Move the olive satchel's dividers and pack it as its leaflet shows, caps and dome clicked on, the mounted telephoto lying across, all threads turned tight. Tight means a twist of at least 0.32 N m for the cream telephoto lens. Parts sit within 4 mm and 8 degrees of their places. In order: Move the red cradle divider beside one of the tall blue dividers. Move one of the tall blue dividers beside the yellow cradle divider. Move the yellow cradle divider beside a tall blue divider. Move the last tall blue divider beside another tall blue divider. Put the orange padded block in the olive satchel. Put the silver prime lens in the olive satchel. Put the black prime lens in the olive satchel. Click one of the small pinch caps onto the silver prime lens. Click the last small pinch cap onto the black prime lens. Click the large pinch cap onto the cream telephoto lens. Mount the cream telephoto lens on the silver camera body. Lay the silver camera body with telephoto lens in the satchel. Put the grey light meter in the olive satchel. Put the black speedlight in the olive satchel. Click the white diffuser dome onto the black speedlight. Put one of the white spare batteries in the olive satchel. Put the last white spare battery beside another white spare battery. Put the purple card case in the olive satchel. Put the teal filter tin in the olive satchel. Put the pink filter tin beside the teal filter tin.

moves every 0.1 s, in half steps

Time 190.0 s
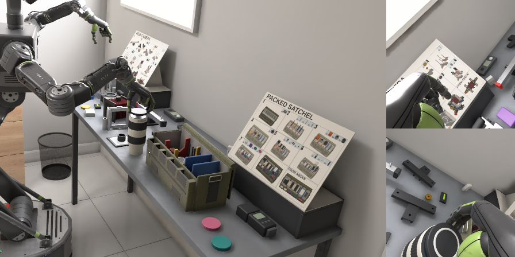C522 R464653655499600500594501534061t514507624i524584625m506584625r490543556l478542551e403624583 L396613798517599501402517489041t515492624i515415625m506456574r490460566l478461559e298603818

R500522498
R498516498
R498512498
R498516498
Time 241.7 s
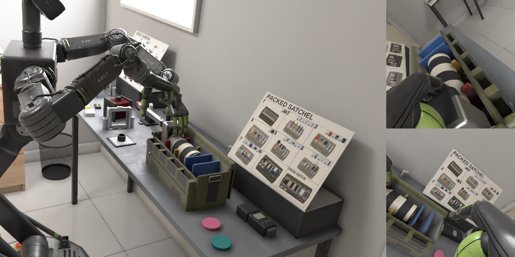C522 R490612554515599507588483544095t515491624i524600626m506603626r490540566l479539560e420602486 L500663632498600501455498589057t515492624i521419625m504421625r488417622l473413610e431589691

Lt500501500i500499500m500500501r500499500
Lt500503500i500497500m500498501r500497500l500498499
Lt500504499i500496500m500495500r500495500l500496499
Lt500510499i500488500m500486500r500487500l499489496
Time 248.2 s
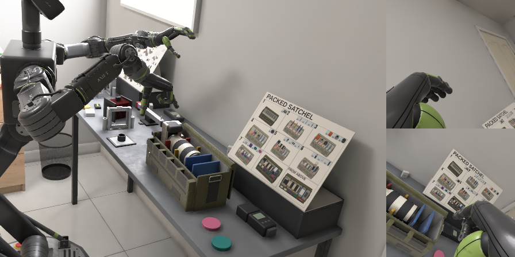C522 R490611554515599507588483544071t515488623i515605624m506543575r490540566l479539560e420602486 L503581667574540447455589505080t515501624i521406626m504405625r487405622l472405607e393611735

L430562614517468542500e411522535
L424556612514470543500e413506529
L418548609512472543500e414494523
L413546599512474545500e420492517
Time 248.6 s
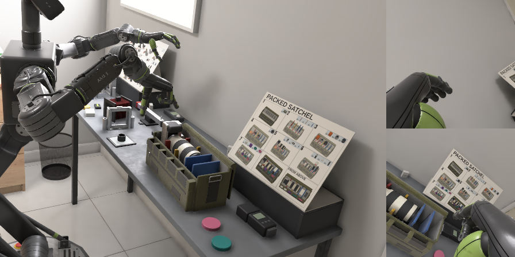C522 R490612554515599507588483544071t515488623i515605624m506543575r490540566l479539560e420602486 L486597697567569473428569499080t515501624i521406626m504405625r487405622l472405607e374614742

L407540582514478543500e427490512
L402538568514482543500e431488508
L403530556513486541500e442482503
L406526544513488537500e450486500
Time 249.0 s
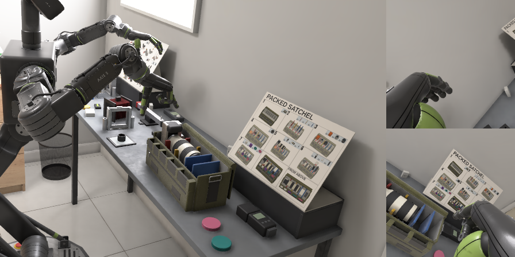C522 R490611554515599507588483544071t515488623i515605624m506543575r490540566l479539560e420602486 L465607713545589489411544493080t515501624i521406626m504405625r487405622l472405607e358610743

L413522533511492533500e454488498
L422518525510494529500e460488497
L434512520508494525500
L447508514506496521500
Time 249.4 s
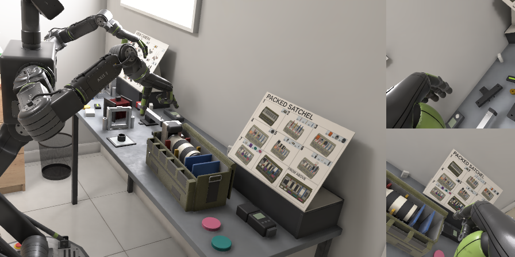C522 R490611554515599507588483544071t515488623i515605624m506543575r490540566l479539560e420602486 L449611719527596498404526491080t515501624i521406626m504405625r487405622l472405607e349608743

L461504509505498514500
L475502506503498508500
L490500503502500504500
hold
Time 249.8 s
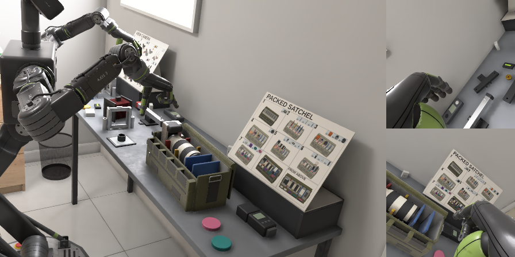C522 R490611554515599507588483544071t515488623i515605624m506543575r490540566l479539560e420602486 L441613722518598502402518490080t515501624i521406626m504405625r487405622l472405607e346606743

hold
hold
hold
L500498498
hold
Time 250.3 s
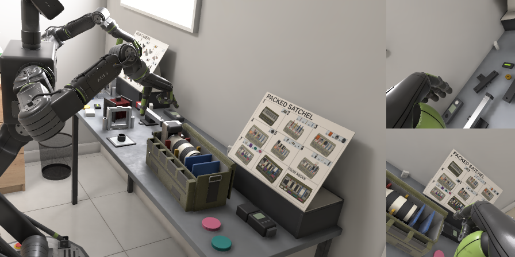C522 R490611554515599507588483544071t515488623i515605624m506543575r490540566l479539560e420602486 L441613722517598502402517490080t515501624i521406626m504405625r487405622l472405607e346606743

hold
L500498500
B501501504
B504505512
B509511524
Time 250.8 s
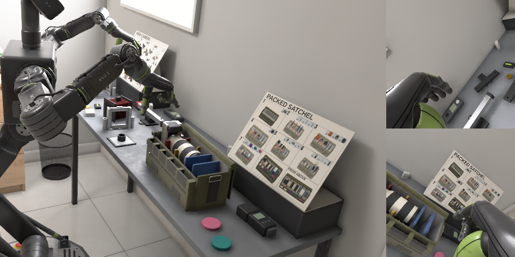C522 R490611555515599508588483544071t515488623i515605624m506543575r490540566l479539560e422602488 L441613722517598502402517489080t515501624i521406626m504405625r487405622l472405607e345607743

B513517535
B516521546
B518525555
B521529563
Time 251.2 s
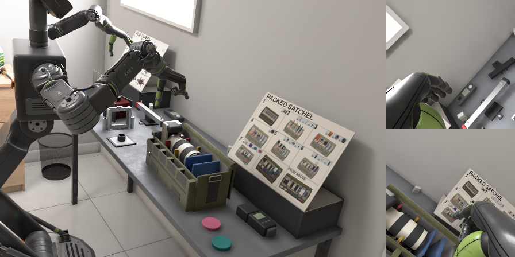C522 R500611584514599510581483556071t515488623i515605624m506543575r490540566l479539560e441602507 L428613743517598504405517476080t515501624i521406626m504405625r487405622l472405607e331606750

B523532569
B524535575
B524536578
B525536578
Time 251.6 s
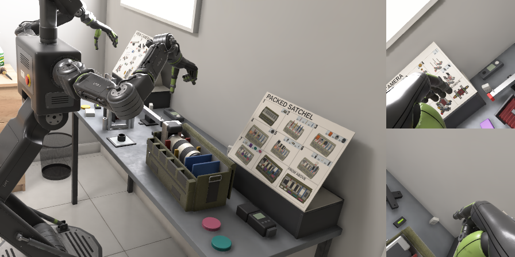C522 R508612632511599512567483572071t515488623i515605624m506543575r490540566l479539560e467602543 L403613771515598508412517455080t515501624i521406626m504405625r487405622l472405607e306607756

B525536578
B524535576
B523534572
B522531565
